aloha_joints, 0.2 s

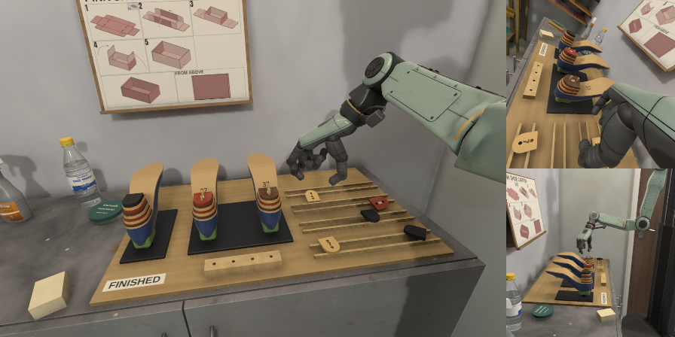R joints 25 5 96 31 -83 -59, 537 -89 134, -3 -1 -100, 82 57 -3, 37, tips 20 17 138, 20 95 139, 8 53 90, -14 48 79. Torso joints 827. Base. Camera 144 282 423, 80 -41 -43, -47 -88 -5
[0.435, 0.082, 1.680, 0.535, -1.447, -1.024, 0.33, 0.020, 0.017, 0.138, 0.020, 0.095, 0.139, 0.008, 0.053, 0.090, -0.014, 0.048, 0.079, 0.827, 0.000, 0.000, 0.000]

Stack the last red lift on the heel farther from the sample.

[0.555, 0.144, 1.573, 0.578, -1.541, -1.347, 0.33, 0.020, 0.018, 0.137, 0.020, 0.095, 0.139, 0.008, 0.053, 0.090, -0.014, 0.048, 0.079, 0.827, 0.000, 0.000, 0.000]
